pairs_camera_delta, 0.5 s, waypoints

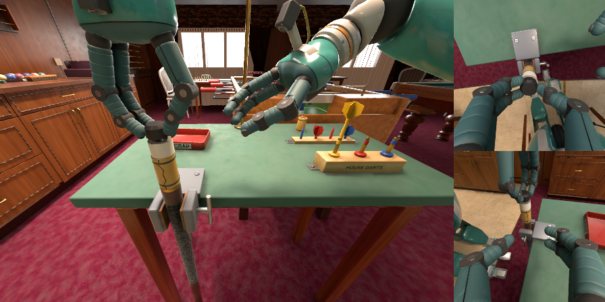R 23 -50 233, -79 60 10, -26 -48 84, 49, tips 0 -34 145, 12 32 147, -12 32 147. L -91 -34 193, 0 87 50, 98 9 -17, 18, tips 0 19 144, 12 -17 145, -12 -15 145. Base. Head -8 30. Camera 230, 0 -87 -49

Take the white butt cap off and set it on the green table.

R: position x=+0 y=+0 z=+0 grip=+1 thumb thumb_x=+0 thumb_y=-1 thumb_z=+0 index index_x=+0 index_y=+0 index_z=+0 middle middle_x=+0 middle_y=+0 middle_z=+0 | L: position x=+0 y=-4 z=+0 rotation rx=-0.2 ry=-49.7 rz=-29.3 grip=-15 thumb thumb_x=+0 thumb_y=-31 thumb_z=-17 index index_x=+0 index_y=+23 index_z=-10 middle middle_x=+0 middle_y=+21 middle_z=-9 | base forward=+0 left=+0 turn_left=+0.0
